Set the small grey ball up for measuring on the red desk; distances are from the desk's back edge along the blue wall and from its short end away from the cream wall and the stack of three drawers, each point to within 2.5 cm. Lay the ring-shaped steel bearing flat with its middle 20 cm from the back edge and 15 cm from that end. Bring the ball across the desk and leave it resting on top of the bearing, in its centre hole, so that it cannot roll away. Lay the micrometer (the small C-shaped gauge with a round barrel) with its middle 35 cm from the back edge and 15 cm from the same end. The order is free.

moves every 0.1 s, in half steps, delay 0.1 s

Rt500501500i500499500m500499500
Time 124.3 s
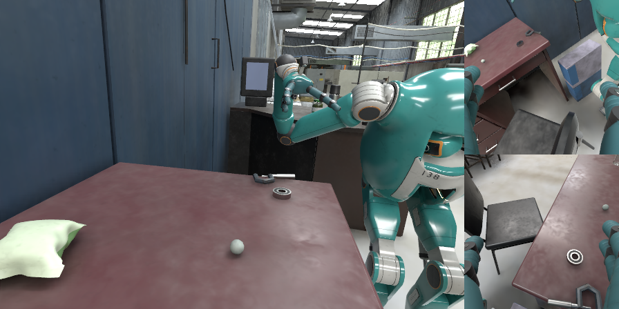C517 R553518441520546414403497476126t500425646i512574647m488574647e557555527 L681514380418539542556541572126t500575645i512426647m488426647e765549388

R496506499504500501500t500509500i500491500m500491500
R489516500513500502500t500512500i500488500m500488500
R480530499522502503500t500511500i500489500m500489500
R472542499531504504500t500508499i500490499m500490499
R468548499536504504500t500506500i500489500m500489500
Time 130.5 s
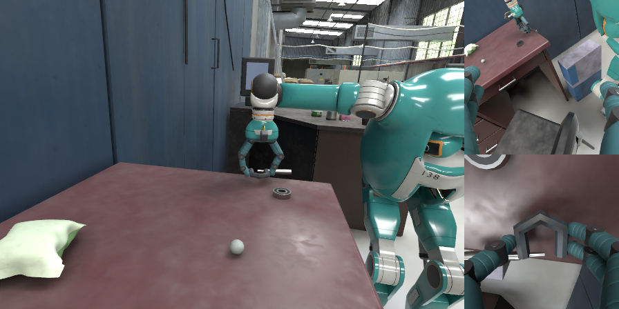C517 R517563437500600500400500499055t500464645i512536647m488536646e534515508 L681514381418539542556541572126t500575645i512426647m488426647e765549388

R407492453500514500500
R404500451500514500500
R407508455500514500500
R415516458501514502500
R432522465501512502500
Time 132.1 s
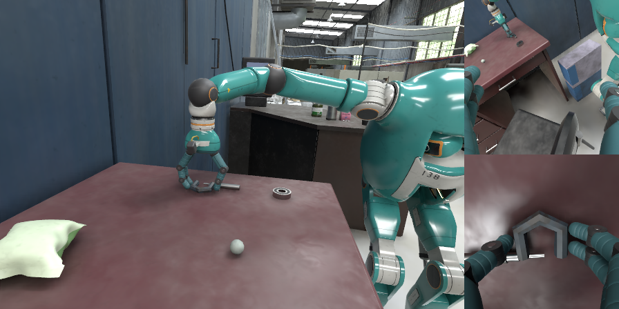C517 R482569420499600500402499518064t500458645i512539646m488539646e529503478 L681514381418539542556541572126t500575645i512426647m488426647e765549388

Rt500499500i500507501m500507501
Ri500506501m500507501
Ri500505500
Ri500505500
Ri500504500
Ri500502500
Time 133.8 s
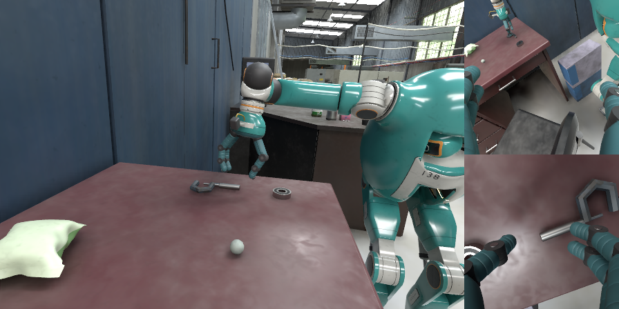C517 R512558418481597487414491550060t500461645i512539647m488538646e531514501 L681514381418539542556541572126t500575645i512426647m488426647e765549388

R596508495482528509500e504504516
R583510496485524505500
R563514499488518502500
R546518498490512501500
R525514499494508500500
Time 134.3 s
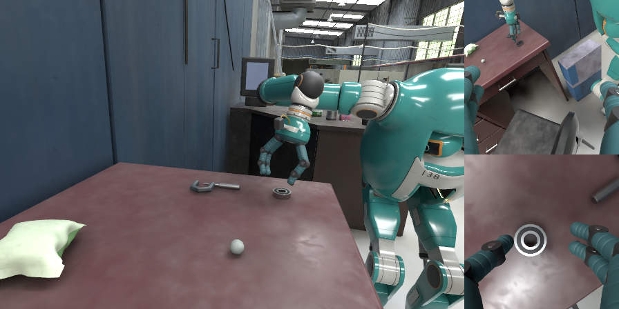C517 R533560417470593478428493569062t500460645i512539647m488538646e532514502 L681514380418539542556541572126t500575645i512426647m488426647e765549388

R510506499
hold
R500500500500500500500
hold
hold
R495510498
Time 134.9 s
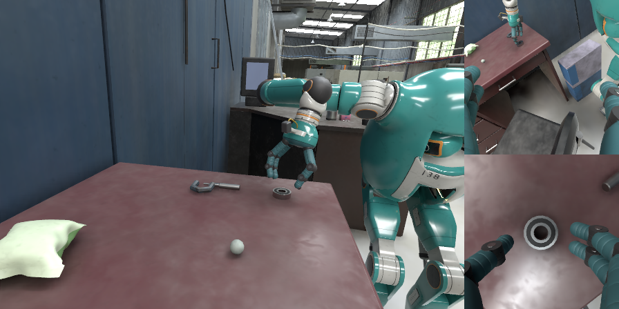C517 R535562417469592477430494571062t500460645i512539647m488538646e532514502 L681514381418539542556541572126t500575645i512426647m488426647e765549388

R491524493
R490532491
R496530495
R497520499
R500510500
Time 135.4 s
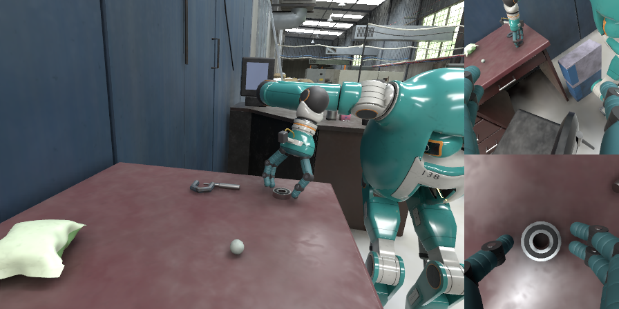C517 R534568415469592477429494571062t500460645i512539647m488538646e531514501 L681514381418539542556541572126t500575645i512426647m488426647e765549388

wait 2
Rt500501500i500499500m500499500
Rt500509500i500491500m500491500
Rt500512500i500488500m500488500
Rt500512500i500488500m500488500
Rt500503500i500498500m500498500
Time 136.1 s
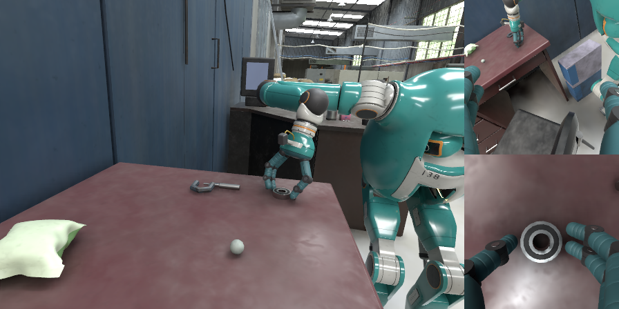C517 R534569415469592477429494571045t500469645i512530647m488530647e531514501 L681514381418539542556541572126t500575645i512426647m488426647e765549388

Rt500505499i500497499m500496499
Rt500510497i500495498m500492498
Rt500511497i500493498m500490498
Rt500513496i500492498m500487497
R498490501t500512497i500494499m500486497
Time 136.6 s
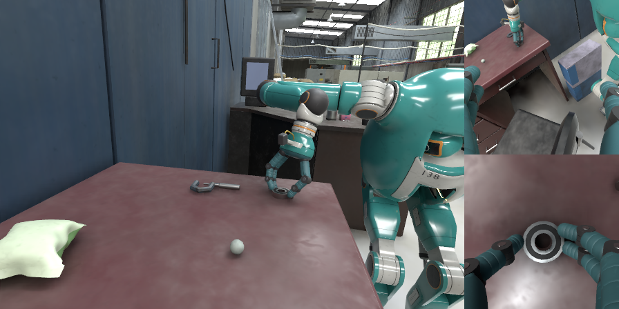C517 R534569415469592477429494571037t500472645i512524645m488530647e531514501 L681514381418539542556541572126t500575645i512426647m488426647e765549388

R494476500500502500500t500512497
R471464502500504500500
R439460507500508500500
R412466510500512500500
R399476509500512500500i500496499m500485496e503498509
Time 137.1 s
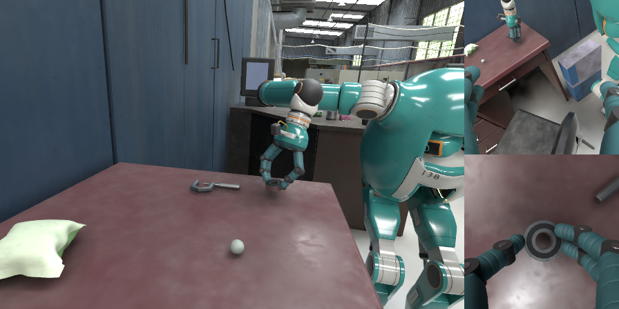C517 R525561416468592478433494574034t500474645i512520645m488530647e532516504 L681514381418539542556541572126t500575645i512426647m488426647e765549388

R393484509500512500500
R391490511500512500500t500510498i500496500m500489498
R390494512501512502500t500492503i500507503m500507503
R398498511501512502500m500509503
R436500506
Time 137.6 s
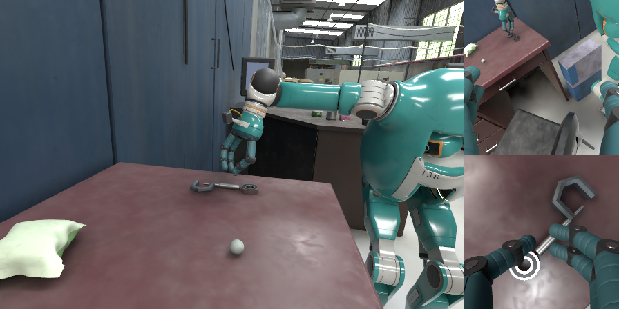C517 R496558420467593482441494581022t500481644i512520646m488519645e532515502 L681514381418539542556541572126t500575645i512426647m488426647e765549388

hold
Ri500501500
R500500500500500500500t500497500i500503500m500503500
R509498501500506500500t500489500i500511500m500511500
R525494499500514500500t500486500i500514500m500514500
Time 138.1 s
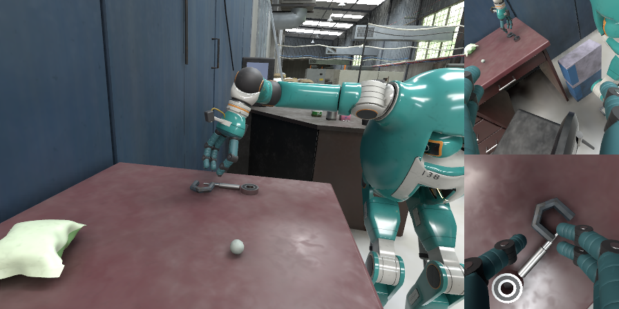C517 R490558420467593483443495582035t500473645i512526647m488526646e532515502 L681514381418539542556541572126t500575645i512426647m488426647e765549388

R544494499502524499500
R559498498501530497500
R567504497502534499500
R569508497500536500500
R563510497500532500500i500501500
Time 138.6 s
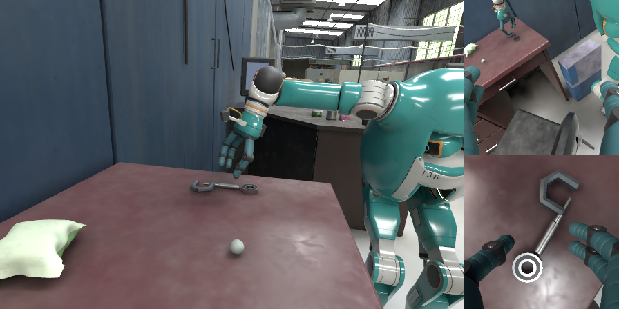C517 R504557420463593493466494594061t500461645i512538647m488538646e531512499 L681514381418539542556541572126t500575645i512426647m488426647e765549388

R552512498500528500500
R540514499501522502500
R527514499501518502500
R515510499500510500500
R504504501
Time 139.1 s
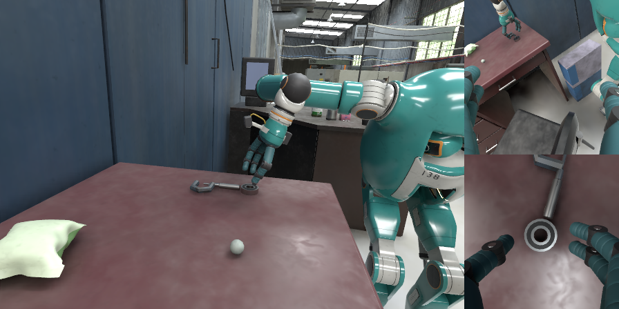C517 R516561419461592501487494599061t500460645i512539647m488539646e530510494 L681514380418539542556541572126t500575645i512426647m488426647e765549388

hold
hold
R493516498
R485532499
R487536500
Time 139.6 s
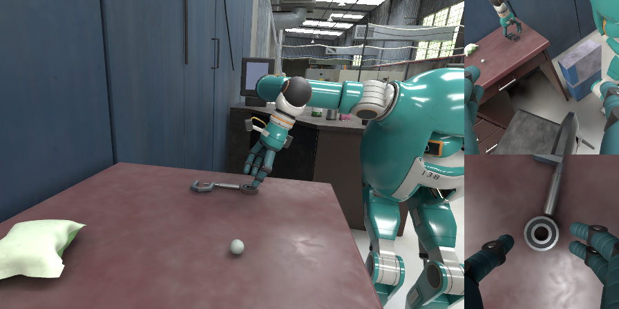C517 R514564419461592501488494599061t500460645i512539647m488539646e530510494 L681514380418539542556541572126t500575645i512426647m488426647e765549388

R494530500
R498518501
R500506500
hold
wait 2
Rt500504500i500496500m500496500
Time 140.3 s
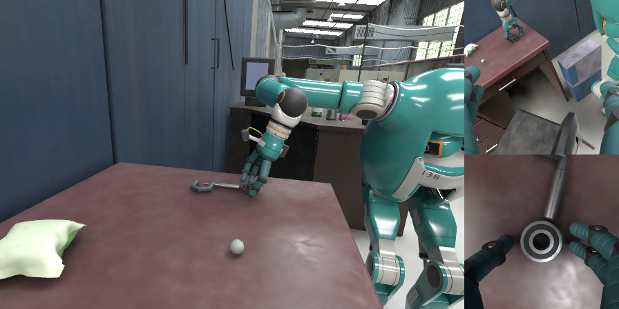C517 R513568420461592501488494599061t500460645i512539647m488539646e530510494 L681514381418539542556541572126t500575645i512426647m488426647e765549388

Rt500512500i500488500m500488500
Rt500512500i500488500m500488500
Rt500501500i500499500m500499500
Rt500503499i500497499m500498499
Rt500508498i500495498m500494499
R500498500t500515496i500488497m500488498
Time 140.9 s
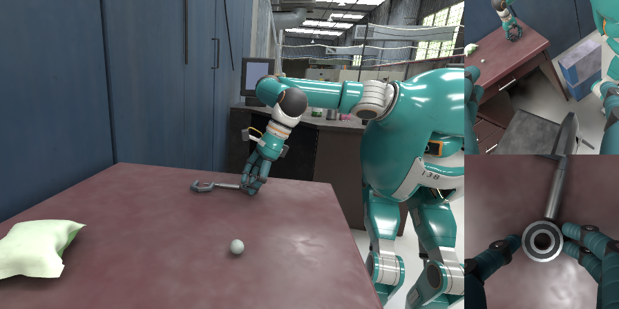C517 R513568419461592501488494599043t500470645i512529646m488530646e530511494 L681514381418539542556541572126t500575645i512426647m488426647e765549388

R500486500t500513497i500491498
R496470501i500493499m500487497
R473460503500496500500t500511497
R446460504500492500500m500486497
R421470505500490500500e502500512
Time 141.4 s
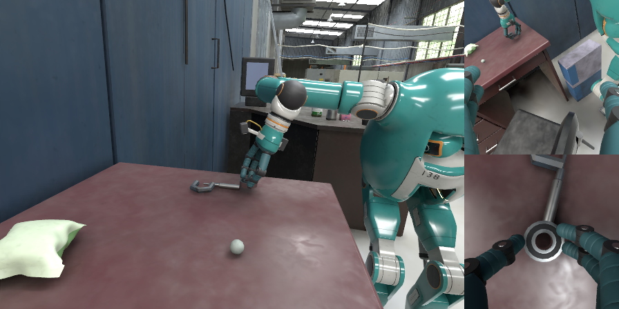C517 R510562420461592500486494599037t500473645i512524646m488530646e530511496 L681514380418539542556541572126t500575645i512426647m488426647e765549388

R405482506500488500500e501500510
R397494509500486500500e501498502
R396498507500486500500
R396500507501486502500
R396502505499486503500
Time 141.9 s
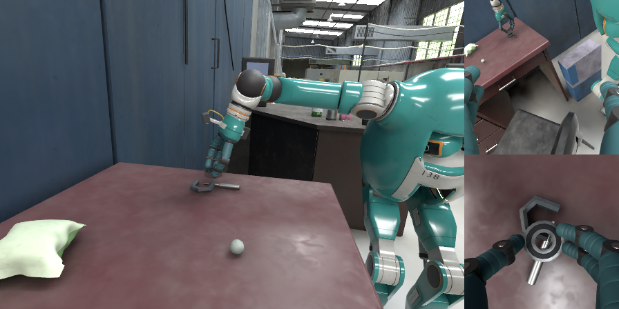C517 R484559422463593496474494596037t500473645i512524646m488529647e530511495 L681514381418539542556541572126t500575645i512426647m488426647e765549388

R398508507499486503500
R400512506499488503500
R408518505498488501500
R418524504498488501500
R437530501501490502500
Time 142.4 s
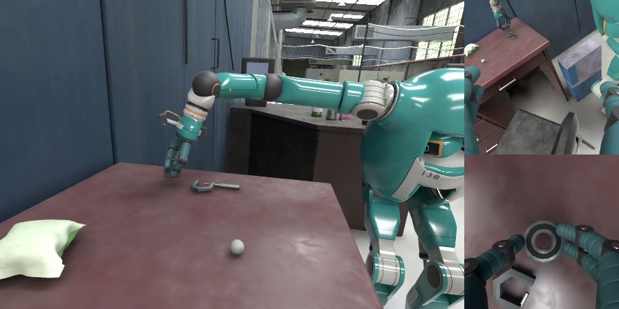C517 R457562425464593491463495593037t500473645i512524646m488529647e529508485 L681514380418539542556541572126t500575645i512426647m488426647e765549388

R456530501501492502500
R477526500
R492522501t500508498i500495499m500490498
R500512500t500503500i500498500m500497500
Rt500499500i500501500m500501500
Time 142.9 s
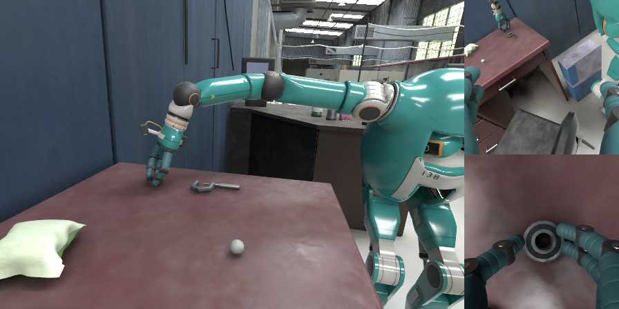C517 R449567425463592489458494591037t500472645i512524645m488529647e529508479 L681514381418539542556541572126t500575645i512426647m488426647e765549388

Rt500498500i500503500m500502500
Rt500497500i500504501m500503500
Rt500496500i500506501m500504500
Rt500493500i500514502m500507500
Ri500516502m500504500
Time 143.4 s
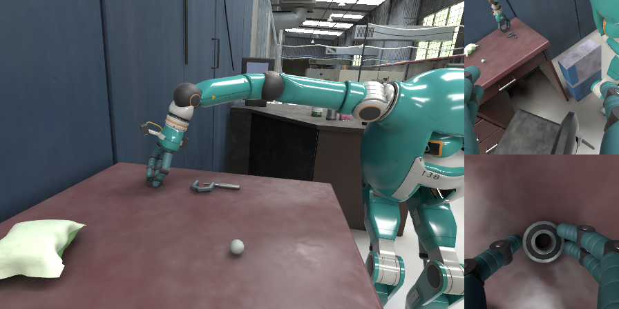C517 R449568425463592489458494591045t500468645i512527645m488533647e529508479 L681514381418539542556541572126t500575645i512426647m488426647e765549388

Rt500495500i500511501m500504500
R501506502i500503500
Ri500499500m500505501
Ri500498500
Rm500505501
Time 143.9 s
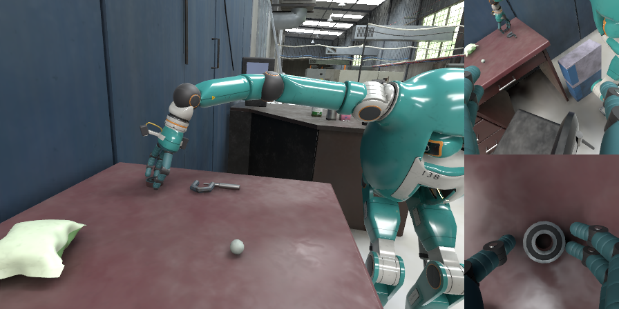C517 R449568425463592489458494591057t500462645i512538647m488535646e529508479 L681514381418539542556541572126t500575645i512426647m488426647e765549388

Rm500506501
hold
R501502502t500504500i500496500m500498501
R501484502500500500500t500505501i500490500m500496501
R505462496500498500500t500505500i500495500m500495500
R526450472500490500500t500505500i500495500m500495500
R547454443500484500500t500502500i500499500m500498500
R561466427502480499500t500504499i500496499m500497499
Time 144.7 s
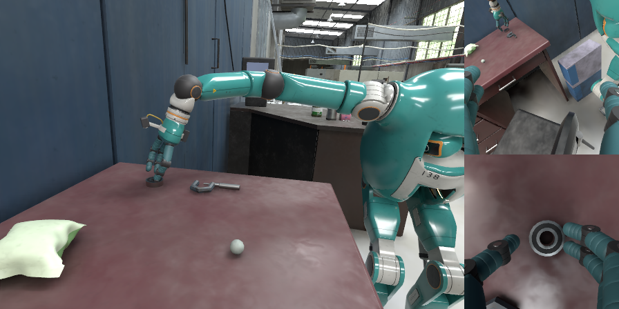C517 R453560421464592487454494589046t500468645i512531647m488531647e529505479 L681514381418539542556541572126t500575645i512426647m488426647e765549388

R565478421502480499500t500503500i500497500m500497500
R568486418500480500500t500504499i500497499m500496499
R570490418500480500500t500501500i500499500m500498500
R570492418502478499500t500504499i500496499m500497499
R570496418501478497500t500499501i500500501m500500501
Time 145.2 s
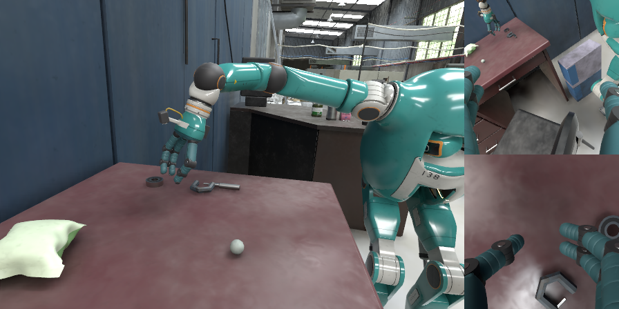C517 R471555399466592482438493578038t500472645i512527646m488527646e531498472 L681514381418539542556541572126t500575645i512426647m488426647e765549388

R568498418499480498500t500499501
R569500420500480500500
R568502418500480500500
R567506419498480501500
R567508419498480501500e528484441
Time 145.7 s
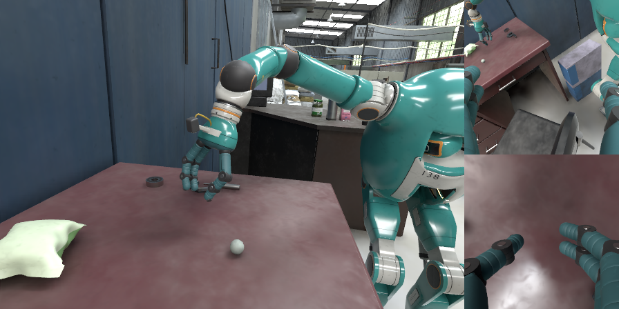C517 R489555376470593477424492565039t500471646i512527647m488528647e537487455 L681514381418539542556541572126t500575645i512426647m488426647e765549388

R566508423498480501500
R559512432500482500500
R547514441499484503500
R535518456499488503500
R522518473498492501500
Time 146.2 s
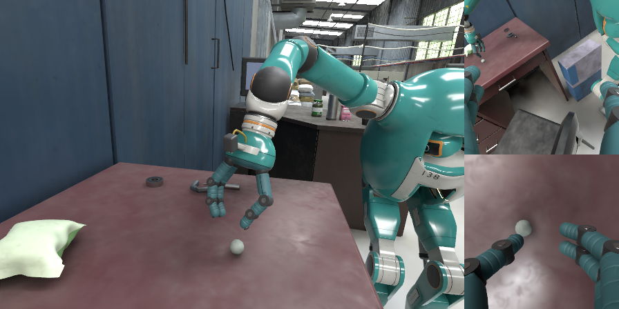C517 R505559356473592471415491551039t500471646i512527647m488528647e544486441 L681514380418539542556541572126t500575645i512426647m488426647e765549388

R510510488
R503504497
hold
R500500500
R499502498
R496516495
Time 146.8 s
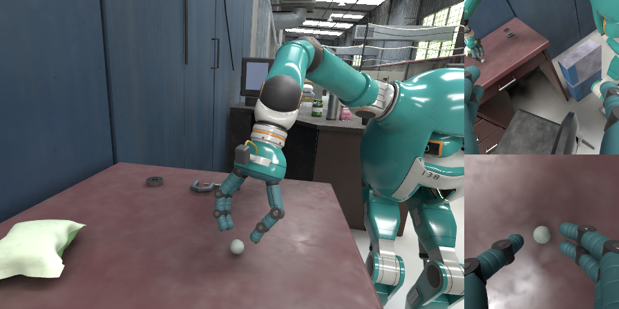C517 R507561354474592470413491549039t500471646i512527647m488528647e545487440 L681514381418539542556541572126t500575645i512426647m488426647e765549388

R493532492
R494538494
R497532497
R500516500
hold
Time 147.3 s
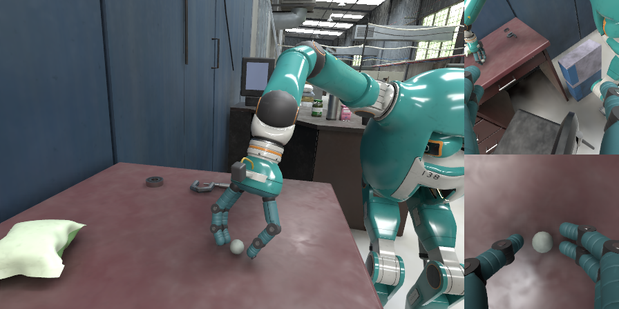C517 R506568352474592470413491549039t500471646i512527647m488527647e546490436 L681514381418539542556541572126t500575645i512426647m488426647e765549388

hold
hold
Rt500505500i500494500m500494500
hold
Rt500505500i500494500
Rt500505500i500494500m500494500
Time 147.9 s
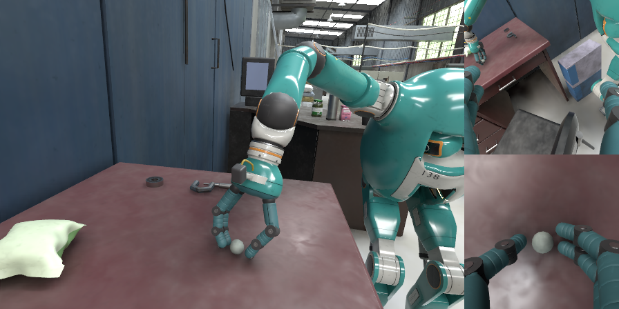C517 R506568352474592470413491549030t500476646i512522647m488525647e546490436 L681514381418539542556541572126t500575645i512426647m488426647e765549388

Rt500505500i500494500m500494500
Rt500505500i500494500m500493500
Rt500505500i500494499m500493499
Rt500505500i500494499m500493499
Rt500501500i500497500m500493499
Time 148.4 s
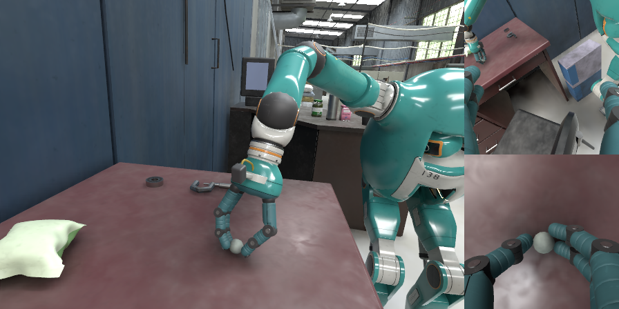C517 R506568352474592470413491549018t500482646i512515647m488520647e546490436 L681514381418539542556541572126t500575645i512426647m488426647e765549388

Rt500503499i500498499m500497499
R500504500t500506497i500496498m500495498
Rt500510496i500494497m500493497
R498496501
R497482503i500494498m500492498
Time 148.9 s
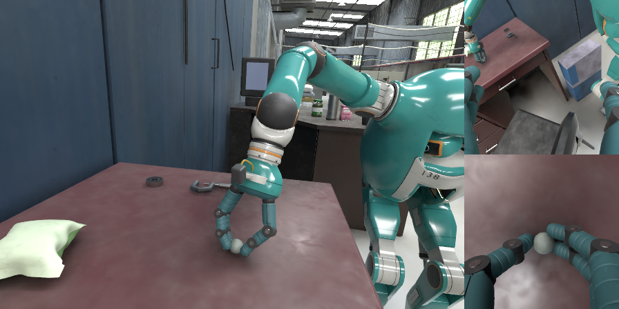C517 R506568353474592470413491549016t500484645i512513646m488519646e546490436 L681514381418539542556541572126t500575645i512426647m488426647e765549388

R489470517502502499500t500507498i500496499m500494499
R475468537502504499500t500506498i500497499m500495499
R463474551501506497500
R459480557501506497500i500496499m500494498
R458484560502506499500
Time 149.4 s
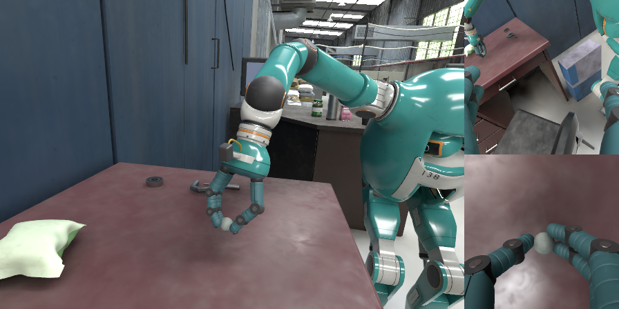C517 R498561363474592472415492552016t500484645i512514646m488519647e541487446 L681514381418539542556541572126t500575645i512426647m488426647e765549388

R458488560502504499500
R458490560501504497500
R457492558501506497500
R457494558504506499500
R458494560504506499500
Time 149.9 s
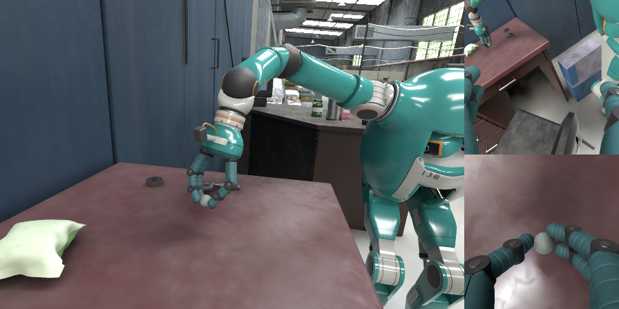C517 R487558379474593475418492556016t500483645i512514646m488519647e535491461 L681514381418539542556541572126t500575645i512426647m488426647e765549388

R458494560502506499500
R456494560502506499500
R456496560502506499500
R455496559502506499500
R455496559502506499500e492524532
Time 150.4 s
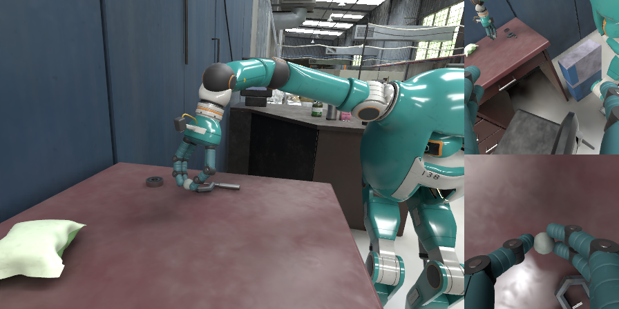C517 R475557396474594478421492561016t500483645i512514646m488519647e530500473 L681514381418539542556541572126t500575645i512426647m488426647e765549388

R458496560502506499500e494520530
R458498560502506499500
R456500560502506499500
R456500560502506499500
R456502560503506501500
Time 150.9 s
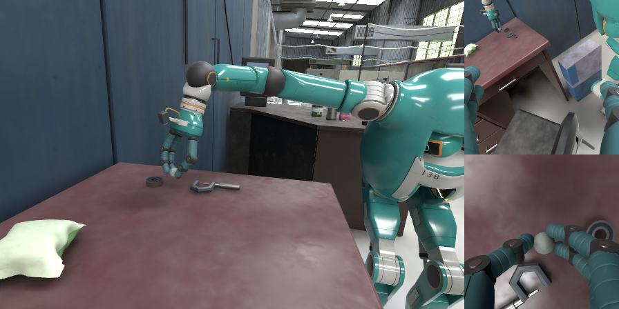C517 R464556413474595481424492565016t500483645i512514646m488519647e529505480 L681514380418539542556541572126t500575645i512426647m488426647e765549388

R455504559503506501500
R456504556502506499500
R462506550502506499500
R473512537
R483512525
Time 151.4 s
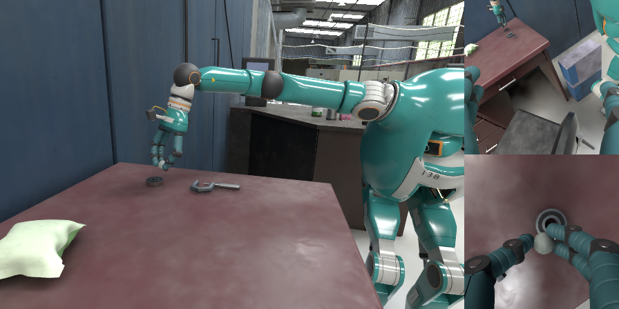C517 R454558427474595484427492568016t500483645i512514646m488519647e529507483 L681514381418539542556541572126t500575645i512426647m488426647e765549388

R493506511500502500500
R498500501
hold
hold
R492508490
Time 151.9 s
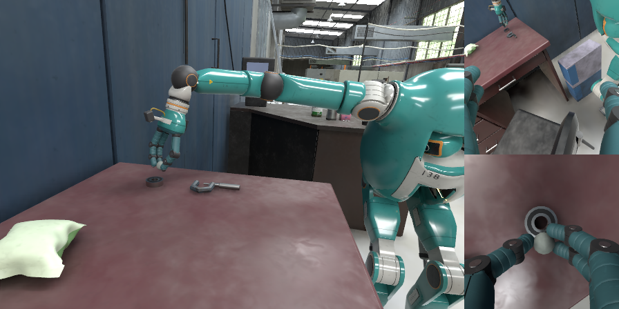C517 R453559429474595484428492569016t500483645i512514646m488519647e529508483 L681514381418539542556541572126t500575645i512426647m488426647e765549388

R487516481502500499500
R486518479
R487520481
R490520489
R496518495
